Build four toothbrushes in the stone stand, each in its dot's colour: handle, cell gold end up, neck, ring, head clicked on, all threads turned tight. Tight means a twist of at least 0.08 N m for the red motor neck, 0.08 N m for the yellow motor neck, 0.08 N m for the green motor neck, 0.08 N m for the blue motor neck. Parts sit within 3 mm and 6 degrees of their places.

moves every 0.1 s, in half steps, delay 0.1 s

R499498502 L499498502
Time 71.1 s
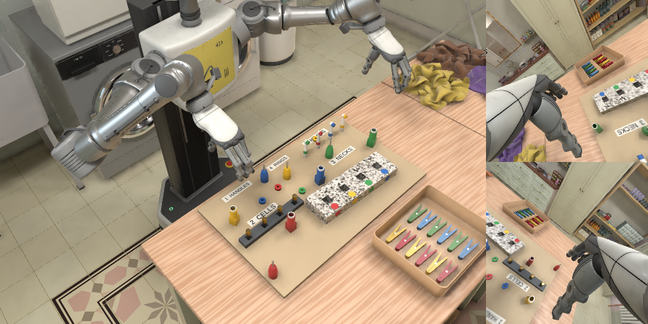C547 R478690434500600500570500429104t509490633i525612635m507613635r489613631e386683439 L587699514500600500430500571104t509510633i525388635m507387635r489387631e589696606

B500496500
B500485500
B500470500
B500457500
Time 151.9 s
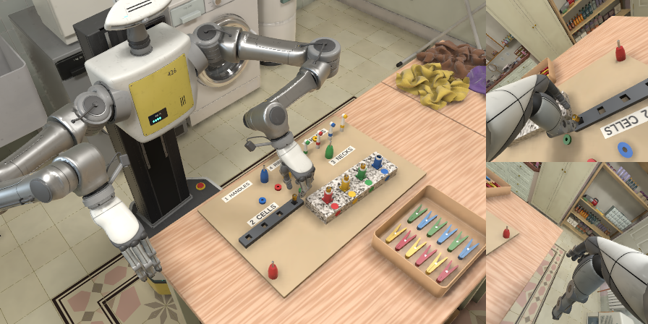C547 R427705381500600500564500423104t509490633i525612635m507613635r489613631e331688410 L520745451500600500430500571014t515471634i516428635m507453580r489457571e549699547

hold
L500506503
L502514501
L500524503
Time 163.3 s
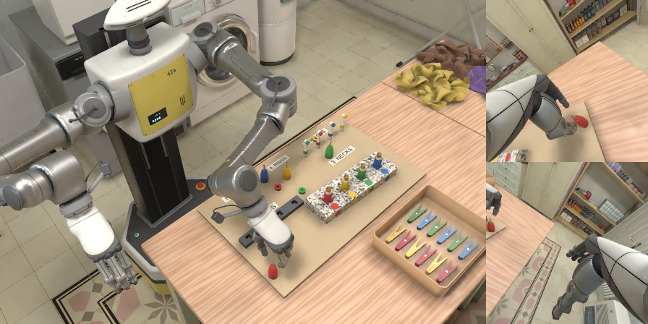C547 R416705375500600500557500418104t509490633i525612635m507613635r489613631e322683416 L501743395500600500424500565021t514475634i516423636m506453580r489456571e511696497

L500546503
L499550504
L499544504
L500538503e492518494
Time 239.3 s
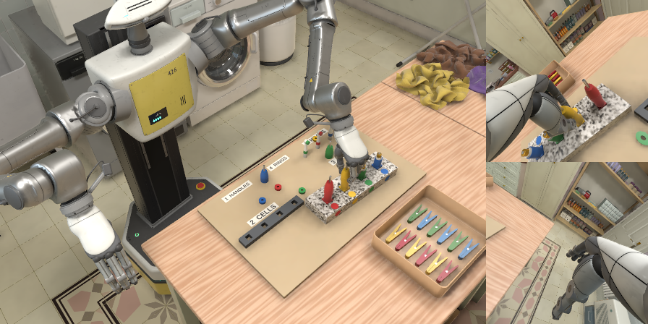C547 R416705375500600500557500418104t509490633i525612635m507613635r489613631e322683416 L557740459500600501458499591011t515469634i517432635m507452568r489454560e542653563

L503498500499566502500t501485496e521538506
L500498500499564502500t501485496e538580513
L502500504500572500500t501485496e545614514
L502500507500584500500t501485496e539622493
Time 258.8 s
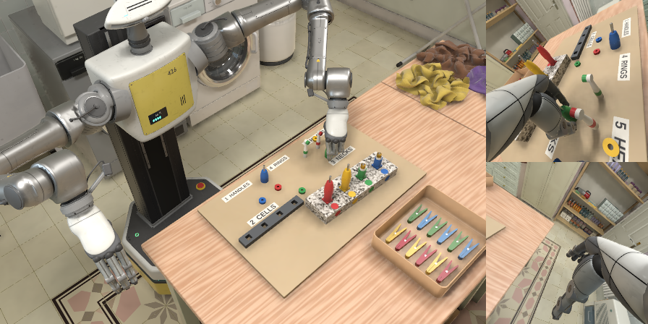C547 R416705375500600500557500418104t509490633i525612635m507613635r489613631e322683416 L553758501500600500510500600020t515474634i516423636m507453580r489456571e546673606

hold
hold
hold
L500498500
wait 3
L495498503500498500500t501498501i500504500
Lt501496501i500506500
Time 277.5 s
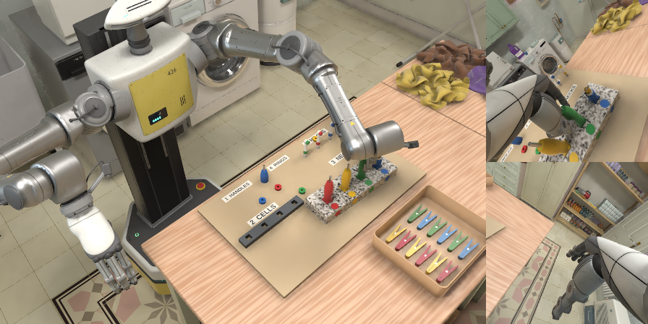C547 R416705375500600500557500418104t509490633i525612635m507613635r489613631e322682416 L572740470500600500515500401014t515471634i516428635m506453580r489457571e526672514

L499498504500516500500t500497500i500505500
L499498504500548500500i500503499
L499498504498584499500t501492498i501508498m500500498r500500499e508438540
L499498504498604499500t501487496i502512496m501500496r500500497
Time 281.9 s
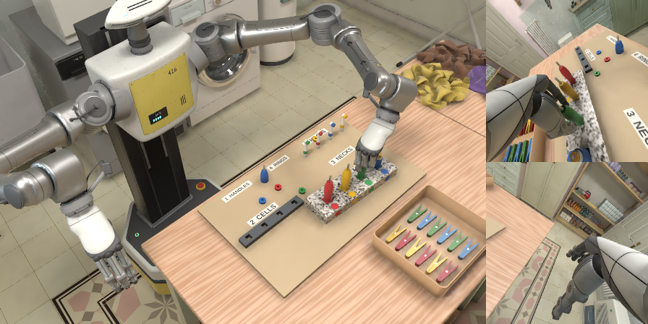C547 R416705375500600500557500418104t509490633i525612635m507613635r489613631e322682417 L572740470501600502554498584020t514474634i516424636m507452572r489456566e551680564

L499496502497404500500
L499498502496414499500m499500502e478424521
L499498502496420499500m499500502r500499501
L497496503498426499500m500500502
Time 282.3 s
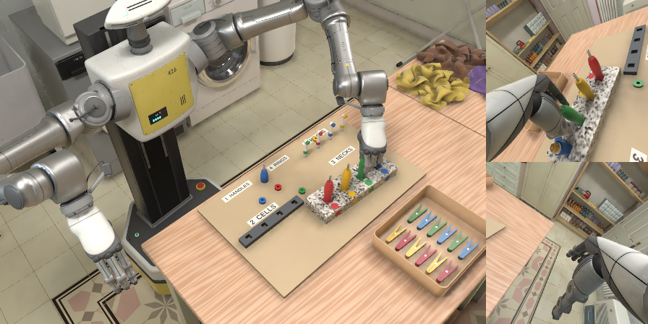C547 R416705375500600500557500418104t509490633i525612635m507613635r489613631e322682416 L572740470500600501490499599020t514475634i516424636m507452576r489457570e548666576

L496498502498426499500m500500502r500500501e495490496
L497500503498416499500m500500502e506518492
L500500503498402499500m500500502
L502498501498392499500m500500502
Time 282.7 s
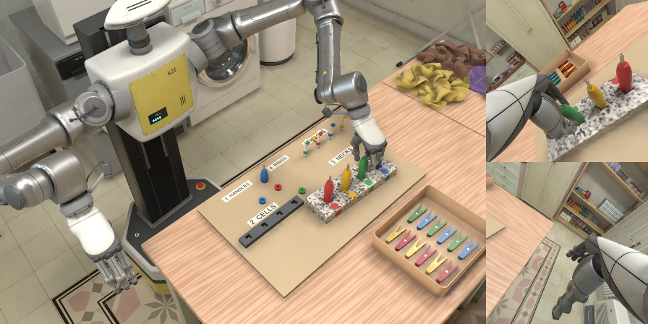C547 R416705375500600500557500418104t509490633i525612635m507613635r489613631e322682416 L572740470499600501437499577020t514475634i516424636m507452578r489457571e547661576

L500496500500390497500e489492416
L499498502501390498500m500500502
L499496502501390498500e475490392
L497498503503388500500
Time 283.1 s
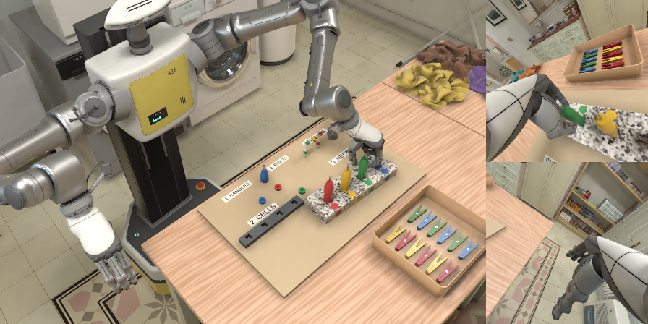C547 R416705374500600500557500418104t509490633i525612635m507613635r489613631e322683416 L572740470499600499401499510020t514475634i516424636m507453580r489457571e545661562

L497498503503388500500
L497500503503390500500e460510385
L497500503503390500500
L496498502503390500500e457530395
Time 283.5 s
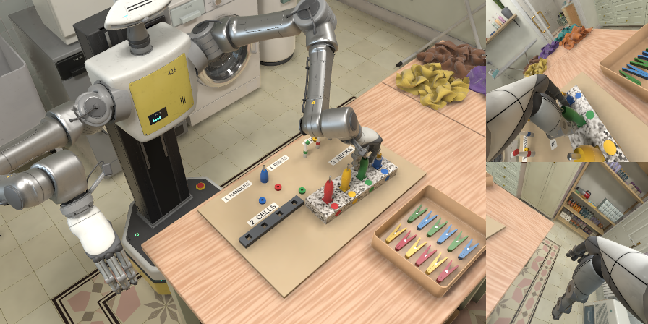C547 R416705374500600500557500418104t509490633i525612635m507613635r489613631e322682416 L572740470500600499423499436020t514475634i516424636m507453581r489457571e539661541

L496500505503390503500e447530395
L496498505503388503500e438536393
L494494501500390500500
L496496499499422502500
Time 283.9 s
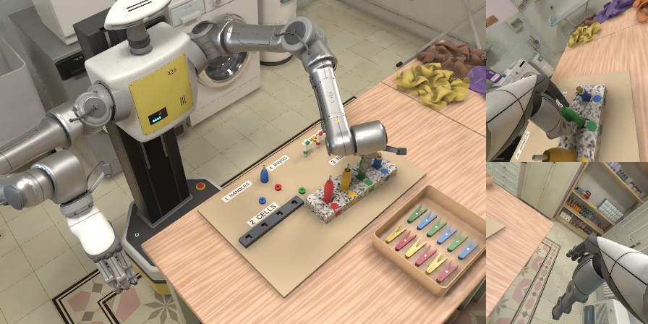C547 R416705374500600500557500418104t509490633i525612635m507613635r489613631e322682416 L572740470500600500492500400020t514475634i516424636m507453581r489457571e529666521

L497500503500464503500
hold
hold
L497498503498502499500t500499500i500502500
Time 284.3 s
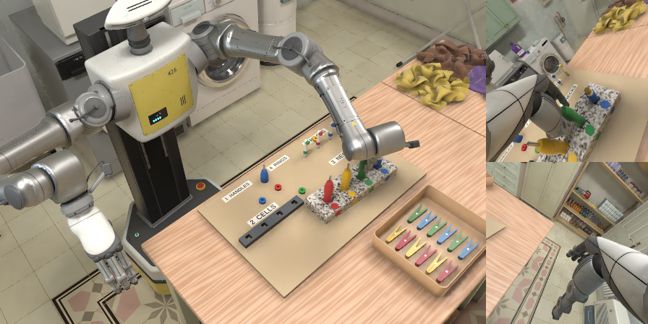C547 R416705375500600500557500418104t509490633i525612635m507613635r489613631e322682416 L572740470500600500517501402020t514475634i516424636m507453581r489457571e527673515

L497498503498504499500t501496500i500506500
L499500504499506502500t501495500i500506500
L499500504499506502500t501495500i500507500
L499498504500508500500t501496500i501507500
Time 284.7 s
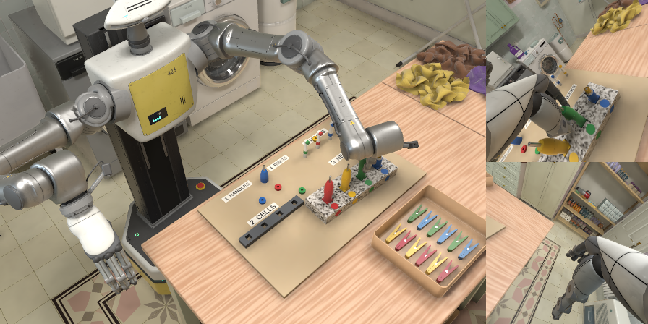C547 R416705374500600500557500418104t509490633i525612635m507613635r489613631e322682416 L571740470500600500514500401013t515471634i516429636m507453581r489457571e527672515

L499498504500518500500t500500499i500503499e494490498
L500498503500552500500t501494499i501507498m500500499r500500499
L500498503500588500500t501488497i501511496m500500496r500500497
L499498504498606499500t501484496i502514495
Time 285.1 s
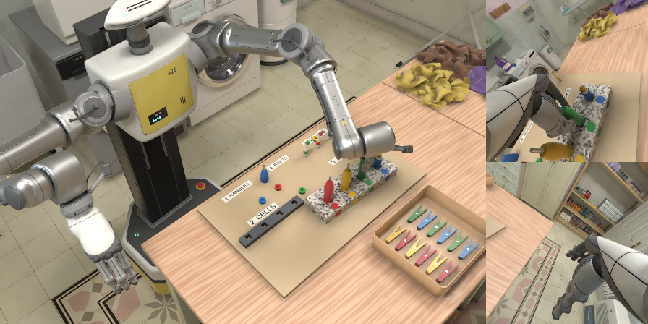C547 R416705374500600500557500418104t509490633i525612635m507613635r489613631e322682417 L572740470500600500488500401012t515470634i517432636m507452580r489457571e527668517

L499498504498608499500t501486496m500500497r500500497e517438568
L500498503497608500500t501485496i502514496m500500497r500500497
L500498503500608500500t501485496m500500497r500500497
L499498502500610500500t501485496m500500497r500500497e529472588
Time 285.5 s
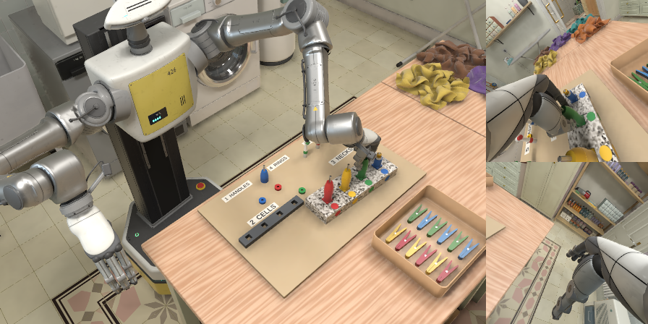C547 R416705375500600500557500418104t509490633i525612635m507613635r489613631e322682416 L572740470500600500422500438011t515469634i516432635m507452575r489457567e531655532

L499498502497610500500t501485496m500500497r500499497
L500498503496610502500t501486496m500500497r500499497e534494600
L500498503497608500500t501486496m500500497r500499497
L499498504499608502500t501486496m500500497e539528601
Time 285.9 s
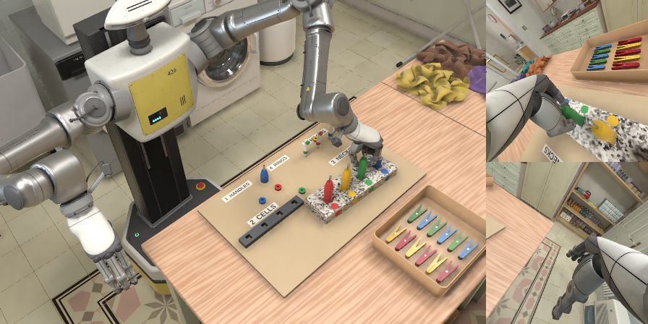C547 R416705375500600500557500418104t509490633i525612635m507613635r489613631e322683416 L572740470500600501401500512011t515469634i516432636m507452572r489456563e537650551

L500498503499608502500t501486496i503515495m500500497r500499498
L502498504496604502500t501486496m500499497r500498499
L502498504497598503500t501486496
L502500504497586503500t501486496
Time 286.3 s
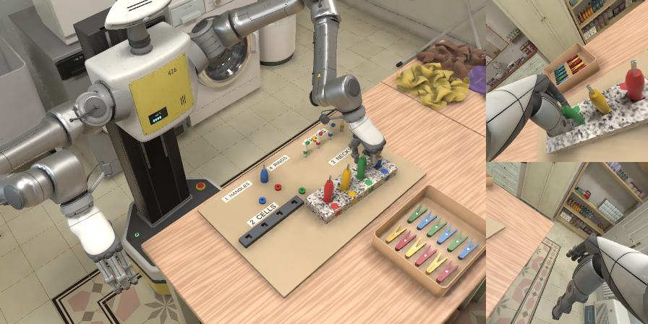C547 R416705375500600500557500418104t509490633i525612635m507613635r489613631e322682416 L571740470500600501436499577011t515469634i517432635m507451568r489454561e544655570

L503498503497576500500t501486496e508516509
L504498501497568500500t501486496e521548512
L503500503499572502500t501486496e535588513
L502500504502580501500t501486497e538612500
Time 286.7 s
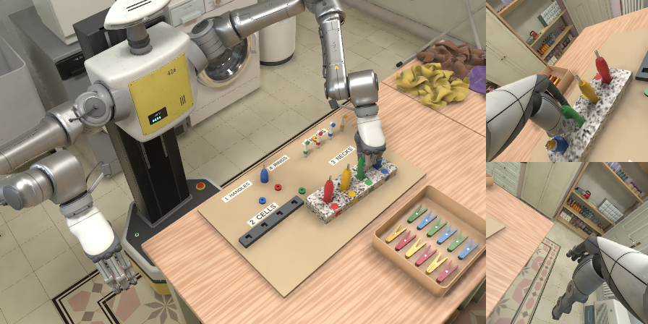C547 R416705374500600500557500418104t509490633i525612635m507613635r489613631e322682416 L571740469501600500485500599011t515469634i517432635m507451567r489454561e546659575

L499498504500588500500t501486497
L499498504499596502500t501486496
L497498503500606503500t501485496
L499500502502610501500t501485496i501515496
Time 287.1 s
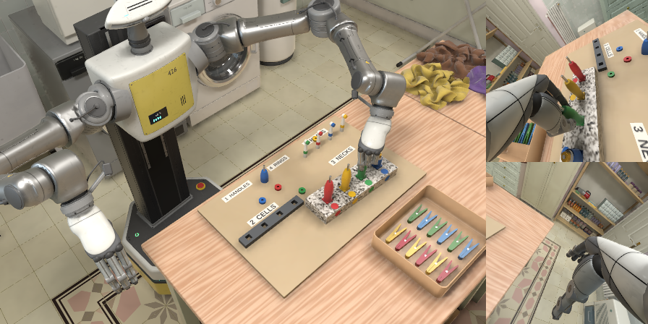C547 R416705375500600500557500418104t509490633i525612635m507613635r489613631e322682416 L572740470500600499548500588011t515469634i517432635m507451567r489454561e551678572

L497500500503610500500t501486496e477542360
L497500503503610500500t501486496
L497498503503604500500t501486496e441514338
L496498505503568500500t501486496
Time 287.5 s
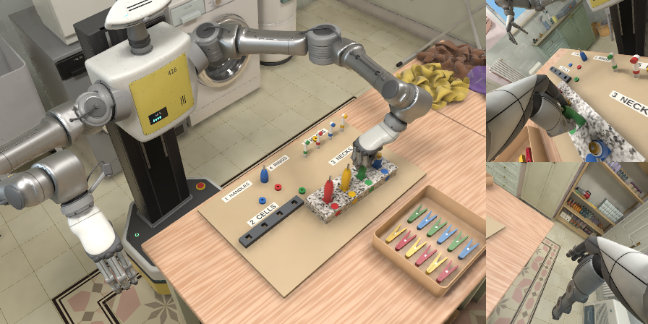C547 R416705375500600500557500418104t509490633i525612635m507613635r489613631e322682416 L572740469499600498596501528011t515469634i516432636m507451567r489454561e549687548

L496498505t501486496
Lt501486496
Lt501486496
Lt501485496
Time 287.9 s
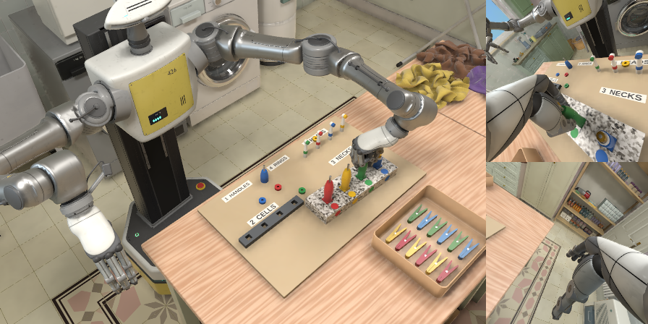C547 R416705375500600500557500418104t509490633i525612635m507613635r489613631e322682417 L571740470499600499600501508011t515469634i516432636m507451567r489454561e543688535

Lt501485496
Lt500493498i501508498
L499498504500498500500t500501500i500501500
L498498506500496500500i500499500
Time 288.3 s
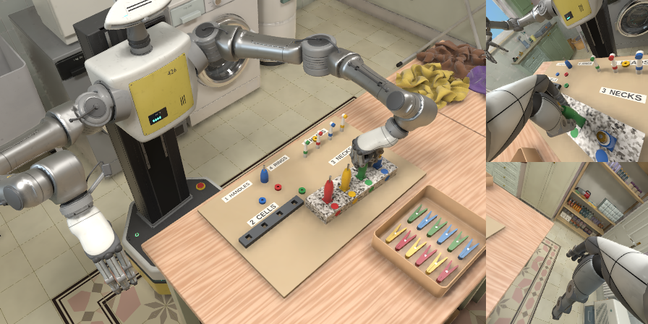C547 R416705374500600500557500418104t509490633i525612635m507613635r489613631e322682417 L571740469500600500600500509012t515470634i516432636m507451567r489454561e543687535

L498498506500492500500
L499498504500468500500t500501500i500499500
L499498504500430500500e535484587
L499498504500402500500t499505500i499495500m500500501
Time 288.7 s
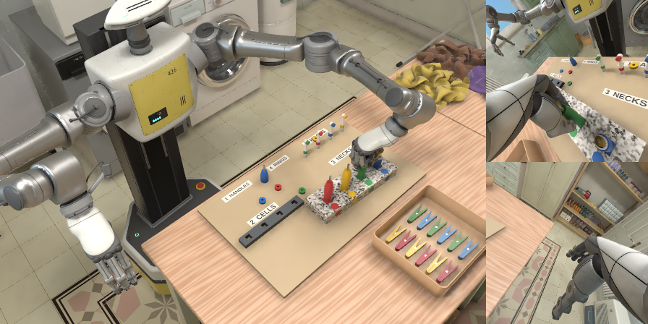C547 R416705374500600500557500418104t509490633i525612635m507613635r489613631e322682417 L571740469500600500597500525015t515471634i516430636m507451567r489453561e545687539

L499496507497390500500i500494500m500500502r500502505
L498498506497388500500i500495499m500502507r500501506e517460625
L497498503497388500500t500500499i500498499m499502509r500501506
L497496500496396499500t500499500m499500505r500501505
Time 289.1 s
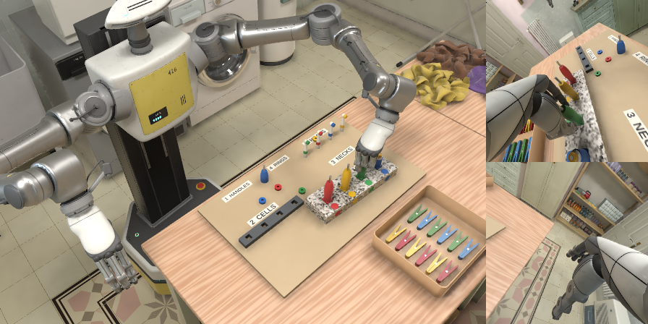C547 R416705375500600500557500418104t509490633i525612635m507613635r489613631e322682417 L572740470500600502552498585021t514476634i516424636m507453572r489455566e551680565

L497496500496408499500m500499504r500502504e485434547
L496496502496416499500i500501500m500501503r500501503
L497498503497422500500m500501504
L496498502497424500500m500500502r500500501
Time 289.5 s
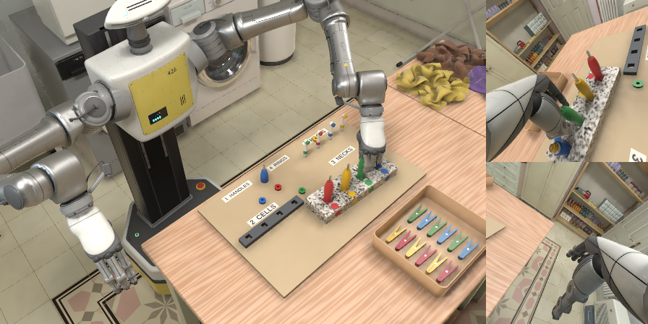C547 R416705375500600500557500418104t509490633i525612635m507613635r489613631e322682416 L571740470500600501489499599020t514475634i516424635m507453578r489457571e549667576

L497498500498424499500m500499502
L498498499498414499500e504514483
L500498500498400499500
L502500501498392499500
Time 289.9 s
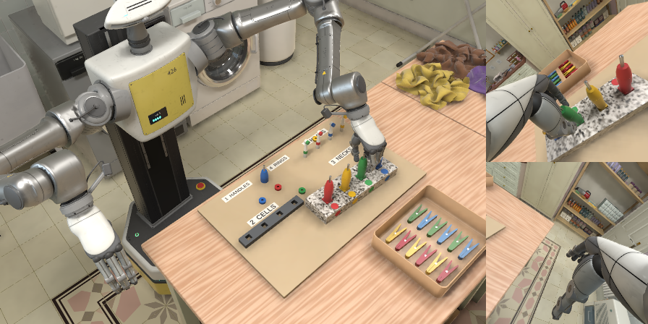C547 R416705375500600500557500418104t509490633i525612635m507613635r489613631e322682416 L571740470499600500436499577020t514475634i516424635m507453580r489457571e547663576

L501498498500388497500e489492412
L500498500501388498500
L500496500503390500500e474492389
L500500503503390500500
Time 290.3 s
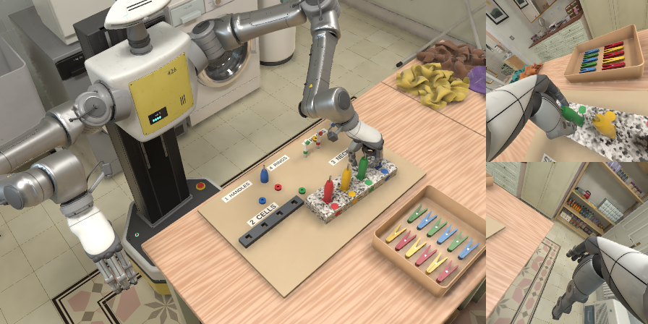C547 R416705374500600500557500418104t509490633i525612635m507613635r489613631e322682416 L572740469499600498400499508020t514475634i516424635m507453580r489457571e546662561

L500498503503390500500e463500384
L499498504503390500500
L499498504503388500500e461524393
L498502506503388503500e452524394
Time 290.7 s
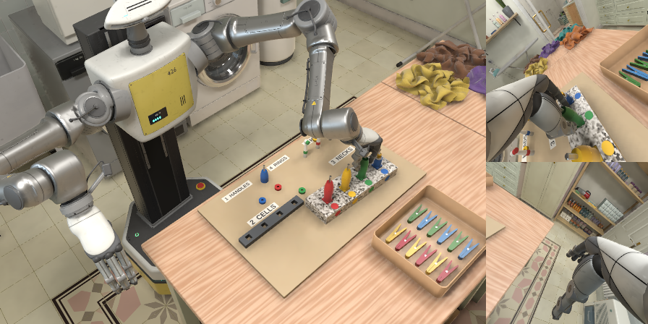C547 R416705374500600500557500418104t509490633i525612635m507613635r489613631e322682416 L572740469500600498424499435020t514475634i516424635m507453580r489457571e540662541

L498500506503390503500e437518387
L496496505502390501500e441534392
L496496502502392501500e448564406
L496498502502426501500
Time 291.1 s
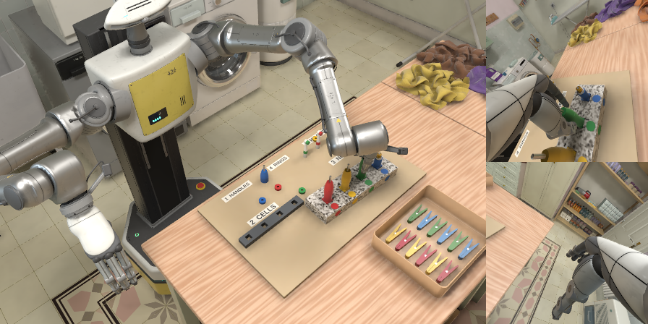C547 R416705374500600500557500418104t509490633i525612635m507613635r489613631e322683416 L572740470501600500493500400020t514475634i516424635m507453580r489457571e529666521

L497500503500468503500
L496498505499494502500
hold
hold
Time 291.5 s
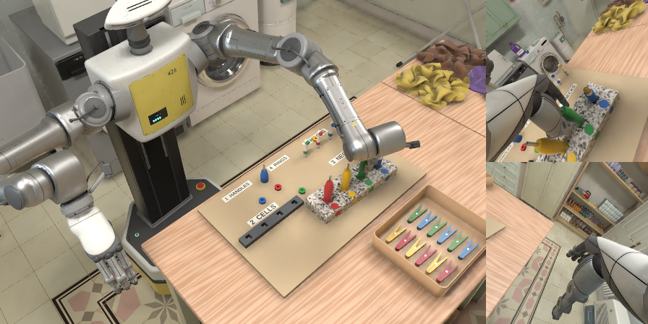C547 R416705375500600500557500418104t509490633i525612635m507613635r489613631e322682416 L572740470500600500517500401020t514475634i516424635m507453580r489457571e526673514

hold
L500500503500502500500t500499500
L502498504500504500500t501495500i500504500
L501498506500504500500
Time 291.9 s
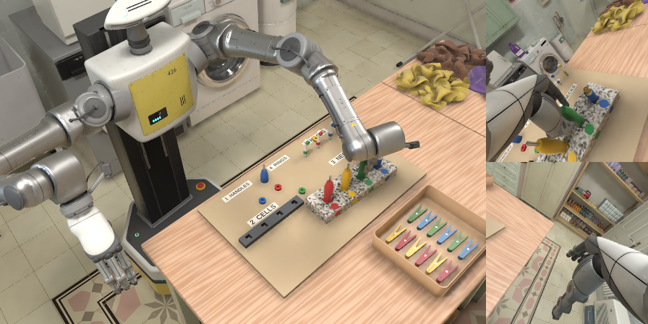C547 R416705374500600500557500418104t509490633i525612635m507613635r489613631e322682416 L572740470500600500516500401019t515474634i516424635m507453580r489457571e526673514

L499498504500506500500t501495500i500505500
L497498503500510500500t501496500i500505500
L497498503500518500500t500501500i500505500
L499498504498550499500t500500499i500501500e505462519
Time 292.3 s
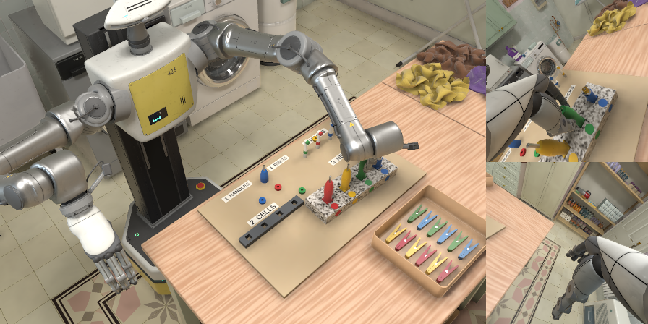C547 R416705374500600500557500418104t509490633i525612635m507613635r489613631e322682416 L572740470500600500510500401012t515469634i516429636m507453580r489457571e526672515

L500498503498586499500t501493498i501506498m500500499r500500499
L499498504500604500500t502485496i502512496m500500496r500500497e511430553
L499498502500606500500t502481495i503516495
L499498502500606500500t501482495i502515495m500500496r500500497
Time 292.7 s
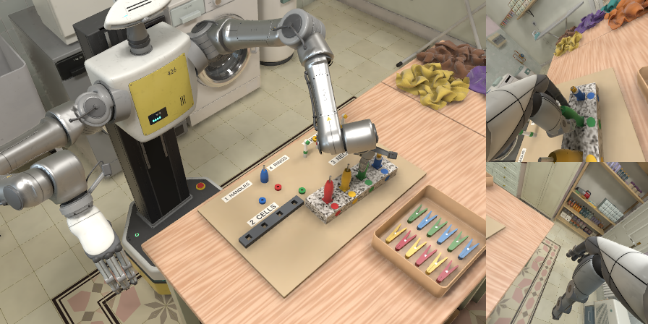C547 R416705375500600500557500418104t509490633i525612635m507613635r489613631e322682416 L572740470500600501452500412011t515469634i517431635m507453578r489457569e528660523

L499498502497608500500t501483495m500500497r500500497e524456579
L499498502497608500500t501484495m500500497r500500497
L496498502499608502500t501484495m500500497r500500497e541492598
L497498503499608502500t501484495m500500497r500499497e551514609
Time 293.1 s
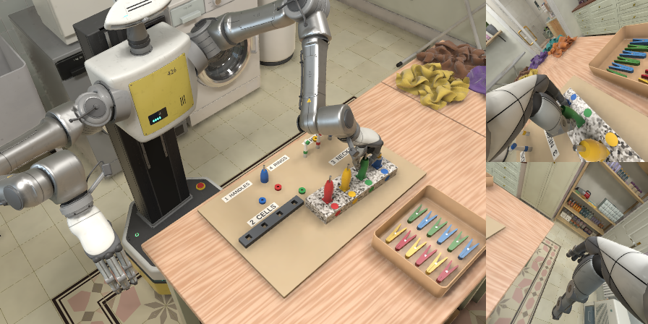C547 R416705375500600500557500418104t509490633i525612635m507613635r489613631e322683416 L572740469500600501404500470010t516468634i516431635m507452575r489457565e532650539

L499498504497606500500t501484495m500500497r500499497
L499498504497606500500t501484495m500500497r500499497
L497498503497608500500t501484496m500500497r500499498e528520590
L499498504499608502500t501484496m500500497
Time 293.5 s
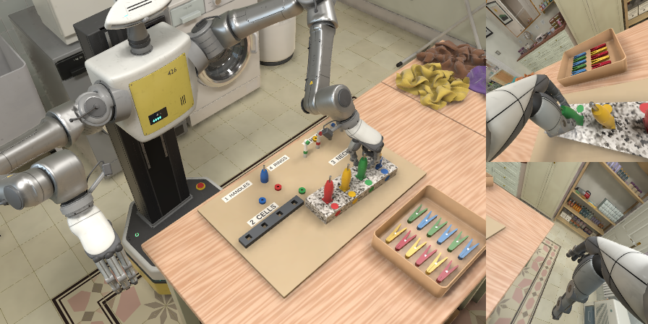C547 R416705375500600500557500418104t509490633i525612635m507613635r489613631e322683416 L571741469500600501411500545010t516468634i516431635m507452571r489455562e541653561

L501498506497604503500t501484495m500499497r500498499
L502498504497590503500t501485495i503516495e501498521
L502498504497574500500t501485496e501502506
L503498503497566500500t501486496e515534510
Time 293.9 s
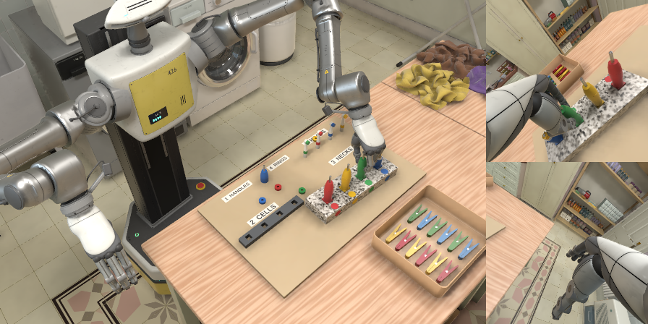C547 R416705375500600500557500418104t509490633i525612635m507613635r489613631e322682416 L571741469500600501461499592010t516467634i516430635m507451568r489453560e543654572

L502498501499568502500t500489497i502514496e535582518
L502498504500576500500t500490497i501512497e540604512
L502498507500582500500t501488497i502513497
L498498506500592500500t501486496i503515496
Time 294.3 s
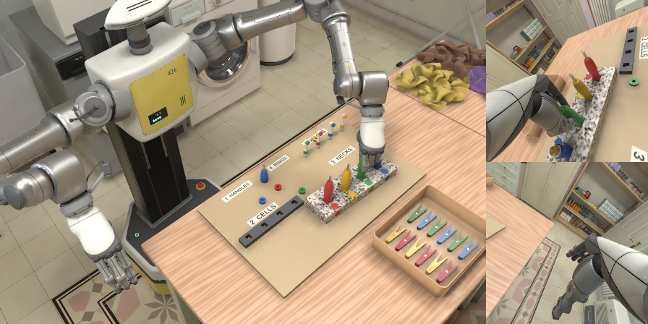C547 R416705375500600500557500418104t509490633i525612635m507613635r489613631e322683416 L571740470501600500510500600010t516467634i516430635m507451568r489453560e548666575

L496498505502602501500t501485496i503517495
L497498503502608501500t501486496e501562395
L499500504502610501500t501486496i503518494
L499500504502610501500t500486496
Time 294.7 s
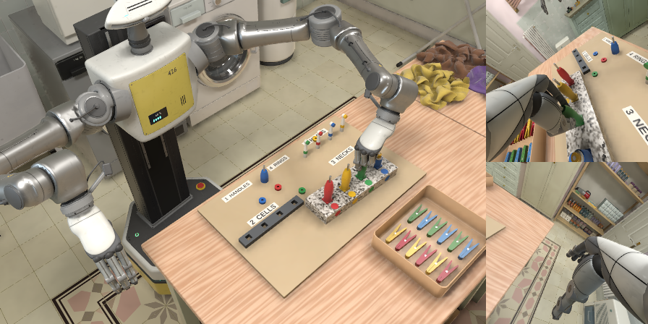C547 R416705375500600500557500418104t509490633i525612635m507613635r489613631e322682416 L571740470500600499573500568010t516467634i516430635m507451568r489453560e551681564

L498500506503604500500t500486496e454524347
L496500505503576500500t500486496
L496498505504544498500t500486496
L498498506504520498500t500486496
